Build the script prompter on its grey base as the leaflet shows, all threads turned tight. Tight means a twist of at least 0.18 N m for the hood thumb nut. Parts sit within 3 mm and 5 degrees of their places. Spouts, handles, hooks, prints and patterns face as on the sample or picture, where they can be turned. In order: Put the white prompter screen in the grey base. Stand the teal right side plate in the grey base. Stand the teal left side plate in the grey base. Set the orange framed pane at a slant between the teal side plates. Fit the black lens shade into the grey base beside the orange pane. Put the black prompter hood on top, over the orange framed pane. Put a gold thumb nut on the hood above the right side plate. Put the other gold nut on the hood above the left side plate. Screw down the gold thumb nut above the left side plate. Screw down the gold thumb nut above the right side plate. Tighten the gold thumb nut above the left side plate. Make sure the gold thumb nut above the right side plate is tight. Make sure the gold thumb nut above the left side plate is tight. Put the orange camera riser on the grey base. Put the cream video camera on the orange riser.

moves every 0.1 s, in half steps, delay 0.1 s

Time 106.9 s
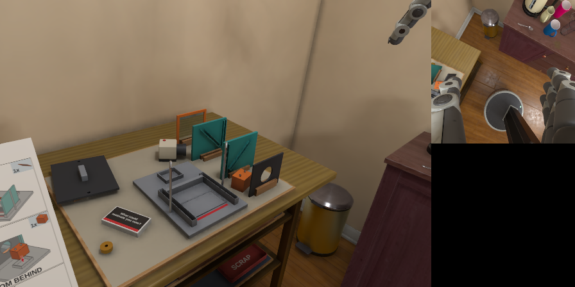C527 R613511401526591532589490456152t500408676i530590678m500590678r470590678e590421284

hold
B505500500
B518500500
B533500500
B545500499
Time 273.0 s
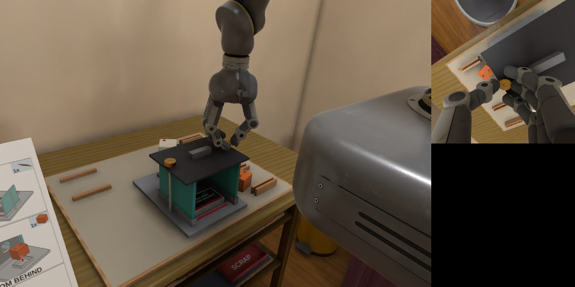C527 R513582420500600500400500509020t500481675i530511675m500524679r470511675e542427379

R496500499500614500500t500506498i500504501m500491497r500504501
R496500499500614500500t500504499i500504502m500492498r500504502
R497500500500614500500r500503501
R497500500500614500500m500492498
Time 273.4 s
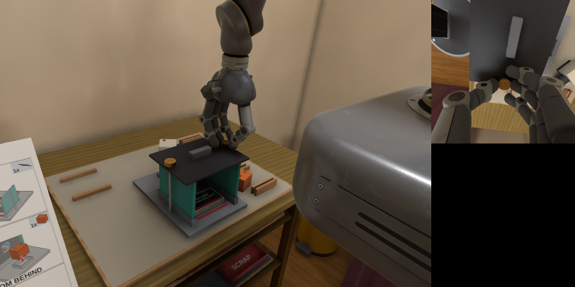C527 R512582419500600500435500576021t500480676i530514676m500523679r470515676e535427376

R497500500500614500500t500504498i500501500m500493498
R497500500500614500500t500503499i500502500m500494498r500501500
R497500500500614500500
R499500502500612500500t500505499m500493498
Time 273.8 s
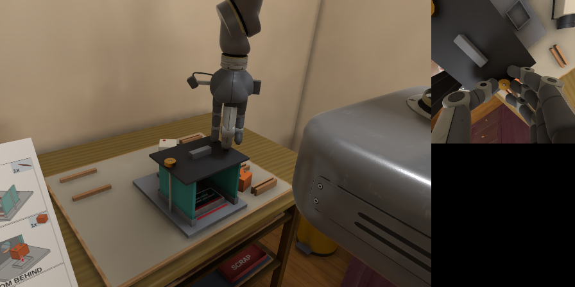C527 R512582419500600500517500599021t500479676i530516677m500523679r470517677e526427371

R499500502500612500500t500507498i500499500m500492498r500499500
R499500502501614498500t500508497m500491497
R499500502501614498500i500498499
R499500502500614500500t500506498i500499500m500493498
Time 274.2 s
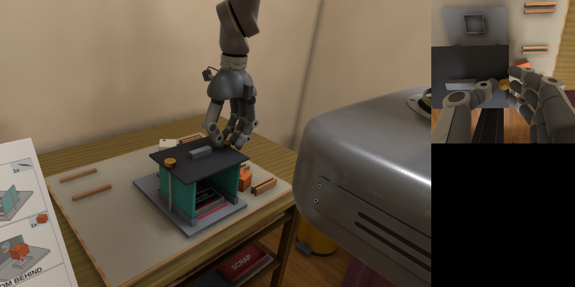C527 R511582419500600500592500540020t500479676i530517677m500523679r470516677e513430364

R502500501500614500500t500505499
R502500501500614500500
R502500501501614498500t500504499i500501500r500501500
R502500501501614498500m500493498
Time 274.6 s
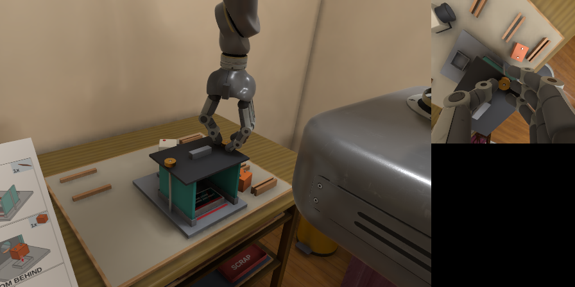C527 R511582420499600500593501464021t500479676i530516677m500523679r470516677e506434360

R502500501500612500500t500502499i500502500m500494498r500502501
R503500500500598500500m500495498e463528479
R501500498500578500500
R500500500500546500500t500504499m500493498
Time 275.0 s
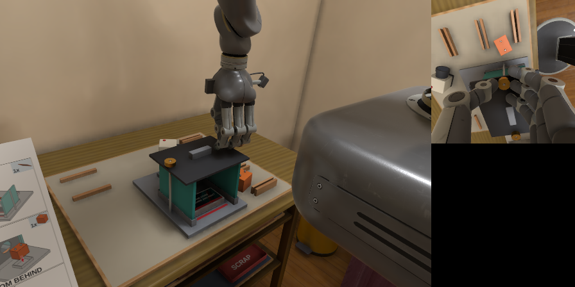C527 R512582420500600500536500407021t500479676i530518677m500523679r470518678e495440354

R500500500498516499500t500505498i500499500r500499499
Rt500506498i500498500m500493498r500498499
hold
R501500498500500500500
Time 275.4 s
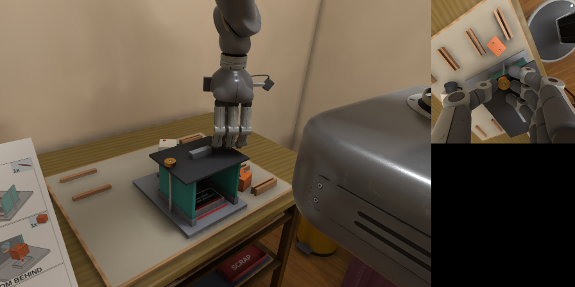C527 R512582420500600500516500401020t500479676i530517677m500523678r470517677e493442353

R501500498500512500500
R501500498500524500500
R500500500500530500500t500505498i500501500r500501500
R500500500500530500500t500504499
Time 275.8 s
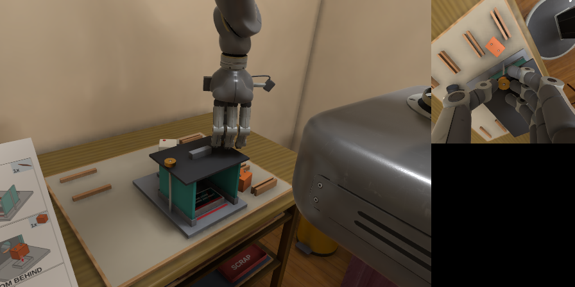C527 R512582420500600500504500400020t500479676i530516677m500522678r470516677e491444352

R501500498500518500500
R501500498500506500500
Rt500505498
hold
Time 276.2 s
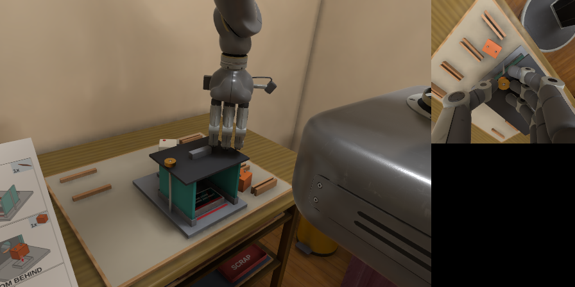C527 R512582420500600500492500400022t500478676i530517677m500523679r470517677e490445351

Rt500504498m500495498
Rt500501500m500498500
Rt500499500i500501500m500501500r500501500
Rt500498500i500502500m500502500r500502500
Rt500497500i500504500m500503500r500504500
Rt500496500i500505500m500504500r500505500
Rm500502500r500503500
Rt500497500i500503501r500502501
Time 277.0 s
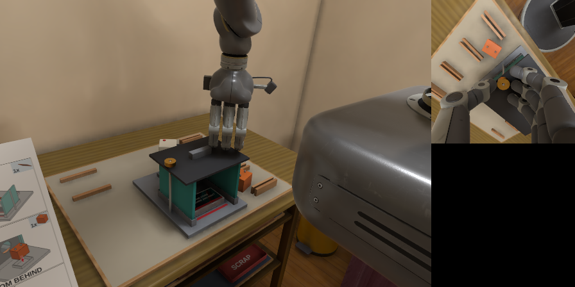C527 R512582420500600500492500400029t500474676i530522677m500526679r470522677e490445351

R502500501500498500500i500503501m500499500r500502501
R499496502500472500500r500502501
R499494502500442500500r500502500
R500494500500416500500
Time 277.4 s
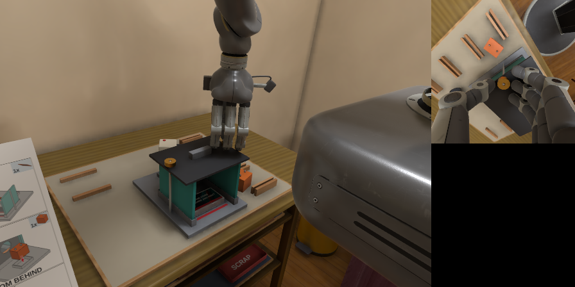C527 R512581420500600500514500401030t500472676i530524678m500526679r470524678e493442352

R500498500500398500500r500501500
R498498499500390500500
R498498499500388500500t500501500
R498498499500390500500
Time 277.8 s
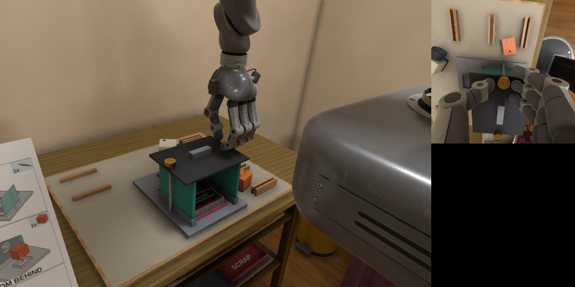C527 R511581420500600500582500443030t500472676i530524678m500526679r470525678e502435358

R500500500500390500500
R501500498500388500500
R501500498499388502500
R501500498499390502500
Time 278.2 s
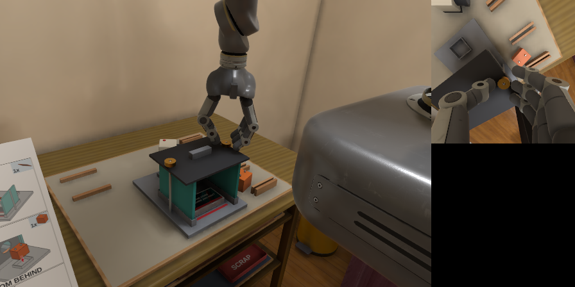C527 R511581419500600500597500526029t500473676i530524678m500525679r470525678e513430364

R500498500500390500500
R501500498500390500500
R501500498500390500500
R503500500500390500500
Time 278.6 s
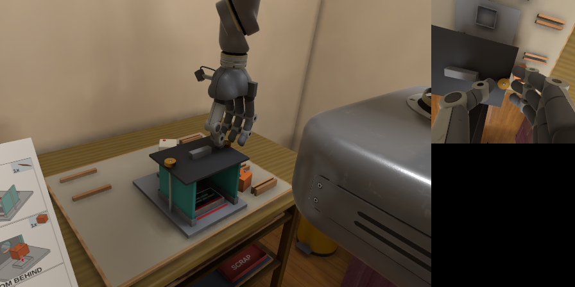C527 R512581419500600500544500590029t500473676i530524678m500525679r470525678e522427369

R501498498500390500500
R500500500500390500500
R500500500500390500500
R502500501498390499500
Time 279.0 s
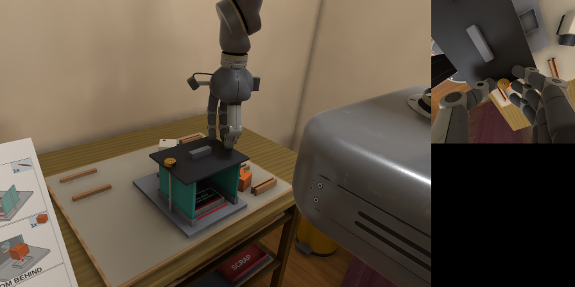C527 R512581419500600501461499592029t500473676i530524678m500525679r470525678e531426373

R503500500498390499500
R502500501499390502500
R502500501499390502500
R502500501500390500500
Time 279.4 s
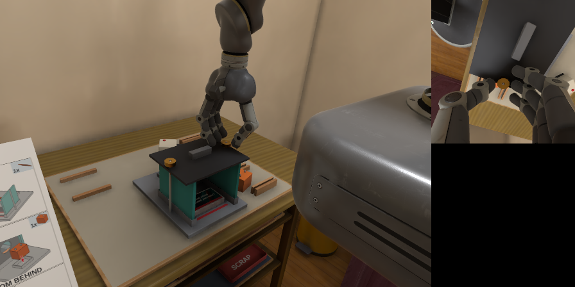C527 R512581419500600500405500531029t500473676i530524678m500525679r470525678e540426378

R500500500500390500500
R499500502500390500500
R500500503500390500500
R500500500500390500500
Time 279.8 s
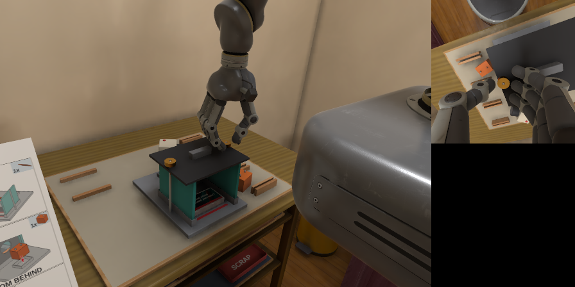C527 R512581420500600500415500448029t500473676i530524678m500525679r470525678e549428382

R500502500500390500500
R498504499500390500500
R499504502500392500500
R499504502500404500500
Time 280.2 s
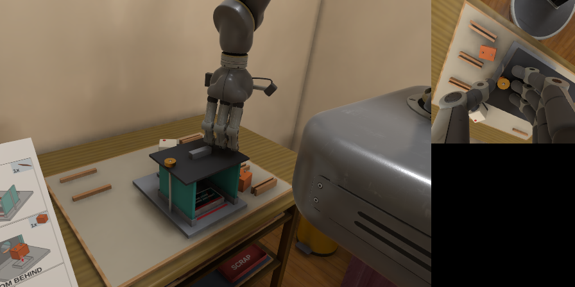C527 R512581420500600500483500402029t500473676i530524678m500525679r470525678e557431386

R499502502500422500500
R498502499500456500500
R498500499500486500500
hold
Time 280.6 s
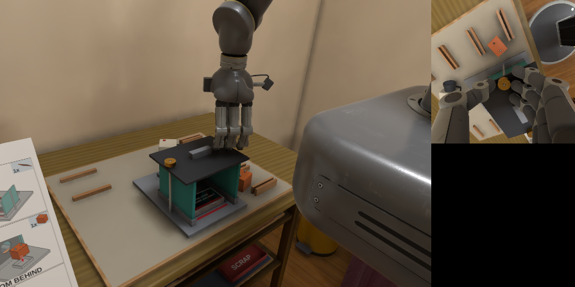C527 R512582420500600500520500402029t500473676i530524678m500525679r470525678e560433387

hold
Rt500504500i500496500m500495500r500497501
R501500498500506500500t500506500i500495500m500494500r500496501
R501500498500530500500i500495500m500494500r500495500
R500500500502560501500t500503499i500499500m500497499r500499499
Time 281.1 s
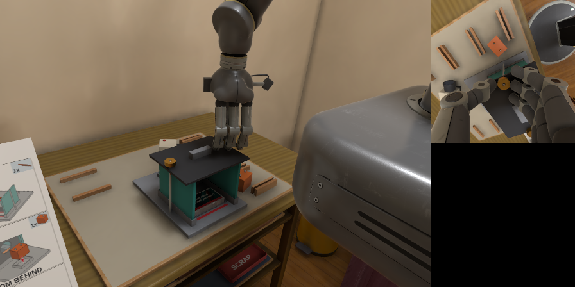C527 R512582420500600500515500401023t500477676i530521678m500522679r470522679e559432387

R500500500500586500500t500509496i500497498m500494497r500496498
R501500498499602502500t500514494i500495497m500491496r500494497
R501500498500608500500t500512495i500496498m500492497r500495498
R501500498500608500500t500514494i500496499m500490497r500496499
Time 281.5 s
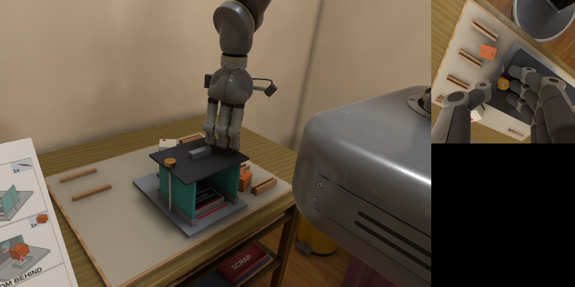C527 R512582420500600500458500409020t500479675i530517677m500522678r470518677e554430385

R500500497500608500500t500515494i500496499m500488496r500497499
R500498497500608500500t500516494i500495499m500486496r500496499
R498498496500608500500
R498500496500608500500t500514495
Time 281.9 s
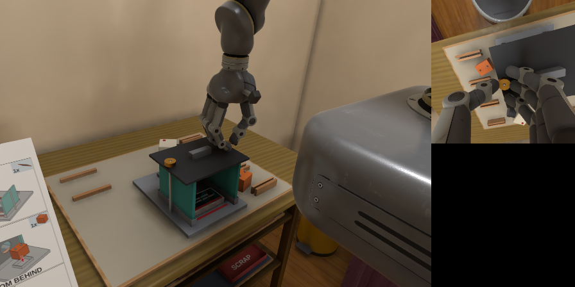C527 R512582420500600500405500470019t500481675i530513675m500523678r470513675e546428381

R497500498500608500500t500512496i500500501m500486496
R497500498499610502500t500509497i500502501m500488497r500501501
R496500499499610502500t500507497i500503501m500490497r500503501
R496500499500608500500t500505499i500504502m500491498r500504502
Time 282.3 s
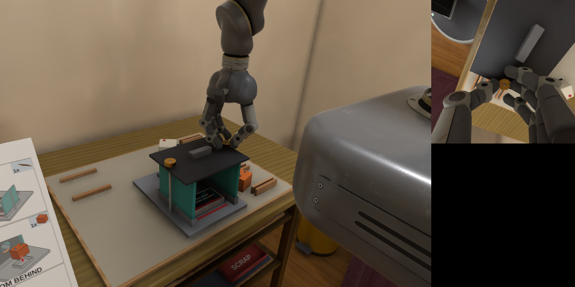C527 R512582419499600500420499561019t500481675i530512676m500523679r470512675e536427376

R496500499498608499500t500503499i500504502m500492498r500504502
R497500500500606500500t500503499m500493498r500503501
R497500500500592500500t500502499i500503500r500503501
R498500499500572500500t500502499m500494498
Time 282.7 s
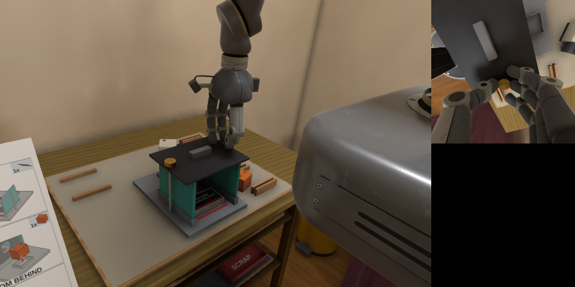C527 R512582419500600500489500599021t500479676i530516677m500523679r470516677e528427372

R498500499500542500500t500502499i500502500
Rt500504499m500493498
Rt500506498i500498500m500491498r500499500
Rt500508497m500491497r500498499
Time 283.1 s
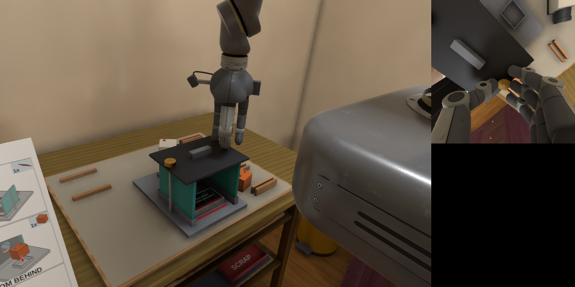C527 R512581419500600500516500599021t500479676i530518677m500523679r470518678e526427371

R500500500500502500500
R500500500500514500500t500506498m500492497
R500500500500524500500t500505499m500492498
R500500500500530500500
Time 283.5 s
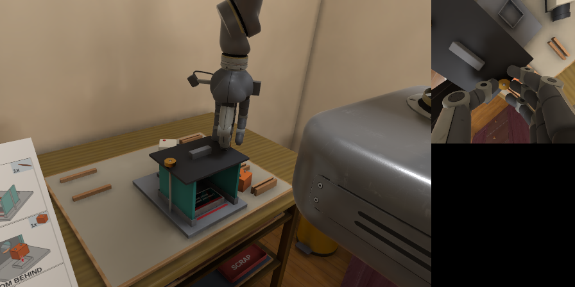C527 R512582419500600500525500597020t500480676i530516677m500523679r470516677e525427371

R500500500500530500500t500504499
R500500500500518500500i500501500m500492498r500501501
R500500500500506500500t500503499m500493498
Rt500502500i500502501r500502501
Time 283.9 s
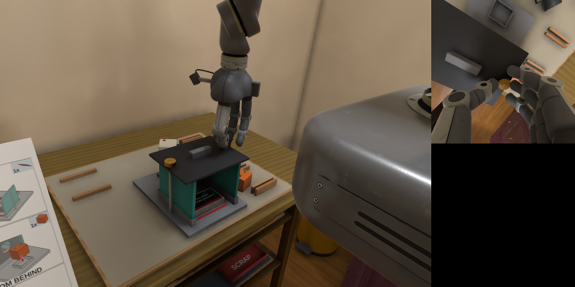C527 R512581419500600500538500592020t500479676i530516677m500523679r470517677e524427370

Rt500501499m500494498
Ri500502500
Rt500501499m500495498r500501500
R500502500500506500500
R498500499500530500500t500505499i500499500m500492498r500499500
R498500499500558500500t500508498i500497500m500491498r500497499
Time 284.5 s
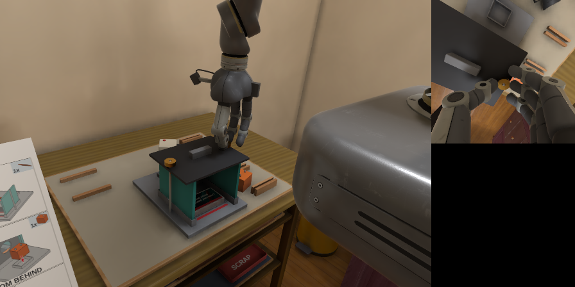C527 R512581419500600500548500588021t500478676i530518677m500523679r470518678e522428369

R498500499500582500500t500512496i500495499m500489497r500495498
R500500500500598500500t500509497r500497499
R500502500500606500500t500506498i500499499m500491497r500499500
R500502500500608500500t500503499i500501500r500501500
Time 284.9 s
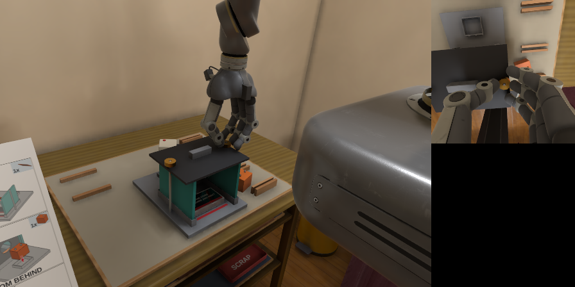C527 R511581419500600500589500545018t500481675i530514677m500522679r470515676e517429366

R502500501500606500500t500501500i500502501m500493498r500502501
R500500503498606499500i500503501
R500502503498606499500t500501500m500494499r500502501
R500502503500606500500t500501500m500495499
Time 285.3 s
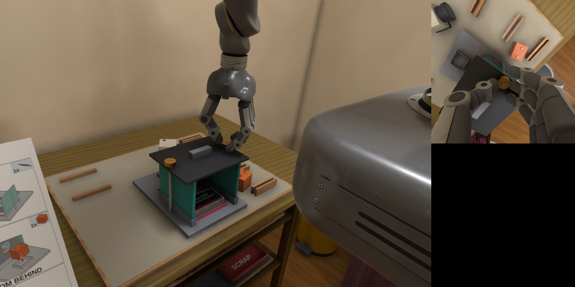C527 R511581419500600499590500456019t500480676i530516677m500522679r470516677e504434359

R502502501500606500500
R503502502501604498500r500502500
R502502501500590500500i500501500
R500502500500570500500m500496499
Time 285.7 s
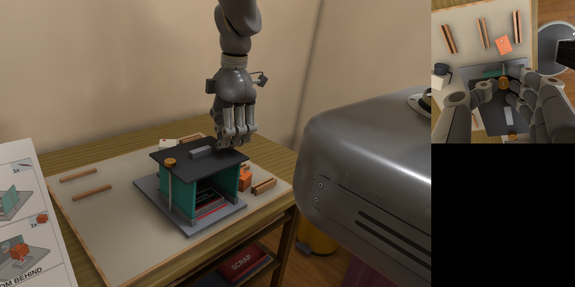C527 R511581420499600500534500406019t500479676i530517677m500522679r470518678e495440354

R502504501498540499500t500501499
R504502501498514499500
hold
Rt500503499m500495498r500499500
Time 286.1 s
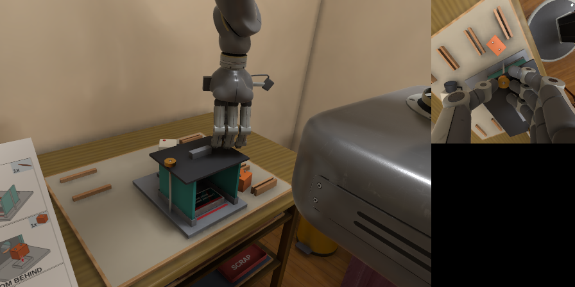C527 R511581420499600500515500401020t500478676i530518678m500521679r470519678e492443352

R503502500500500500500t500506499i500498500m500494498r500498500
R503502500500512500500t500507498m500493498r500497500e500500500
R503502500500524500500
R503502500500530500500t500505499m500494499r500499500
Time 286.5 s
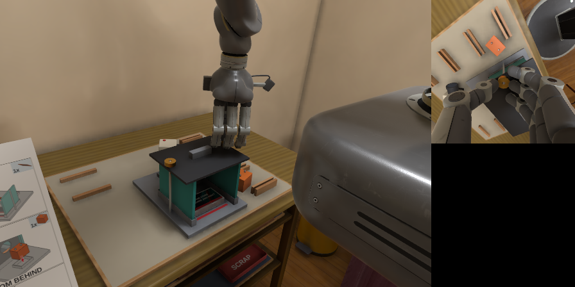C527 R511581420499600500506500400018t500480676i530516677m500521679r470516678e492443352

R503502500498530499500t500503499i500501500m500495499r500501500
R501502498498518499500t500502499
Rt500501499m500496498r500502500
hold
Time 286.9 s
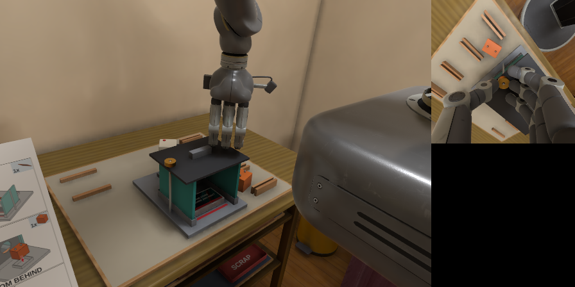C527 R512581420500600500492500400018t500479676i530517678m500521679r470517678e490445351

Rt500501500i500501500m500496499
R500502500500502500500t500502500
R502502501500514500500t500504499i500499500m500495499r500499500
R503502500500526500500m500494498
R500502500500530500500i500499500m500495498
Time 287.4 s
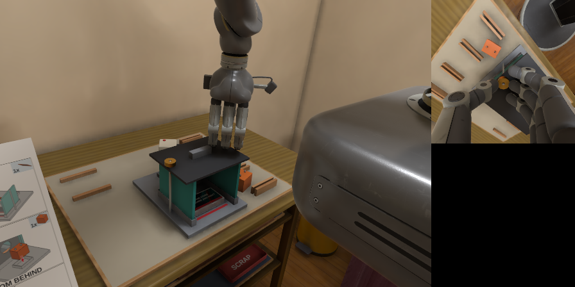C527 R512581420500600500487500401018t500479676i530517678m500521679r470518678e490445351

R500502500500530500500t500502500
R500502500500520500500i500501500m500496499r500501500
Rt500501500
hold
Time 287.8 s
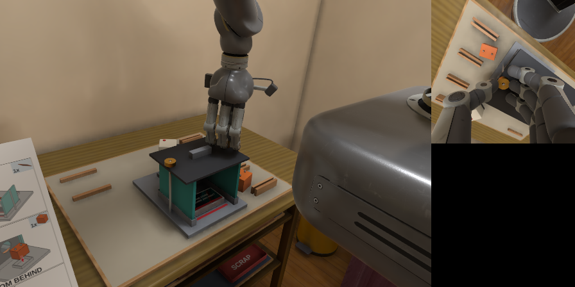C527 R512581420500600500468500405019t500479676i530517678m500521679r470517678e488447349

hold
Rt500501500m500498500
Rt500501500m500499500
Rt500498500i500501500m500501500r500501500
Rt500497500i500503500m500503500r500503500
Rt500495500i500505500m500504500r500505500
Rt500494500i500506500m500505499r500505500
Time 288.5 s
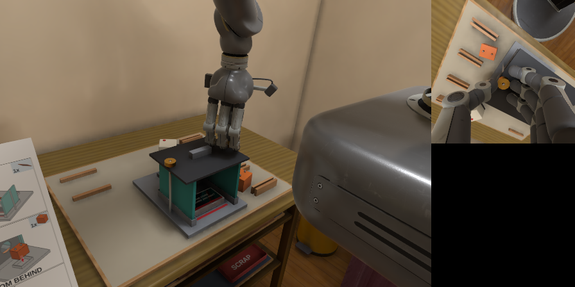C527 R512582420500600500468500405025t500476676i530520678m500524679r470521678e488447349

Rm500501499r500504500
Rt500498499
R500488500500484500500
R500468500500454500500
